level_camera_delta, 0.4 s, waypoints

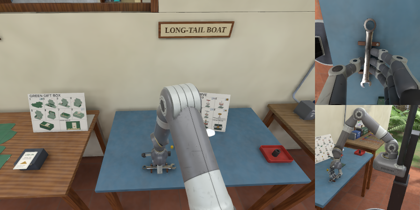R 11 900 498, 0 100 0, -4 0 100, 12, tips 0 -20 176, 30 16 177, 0 15 178, -30 15 178. Base. Camera 928, 0 63 78, 100 0 0

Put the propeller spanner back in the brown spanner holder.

R500506500500500500488t500514495i500494498m500494498r500493497 B500500500
